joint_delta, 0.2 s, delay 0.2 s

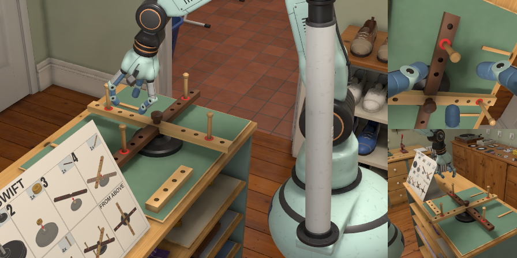R joints -13 4 114 -3 39 28, 448 101 1086, 26 5 -96, 94 -23 24, 59, tips 0 -38 147, 33 19 146, -32 19 146. Torso joints 291. Base. Camera -315 1208 1863, 39 -74 -54, -88 -48 2

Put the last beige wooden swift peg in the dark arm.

R502419570507478494501t500500500i500500500m500500500 B500500500
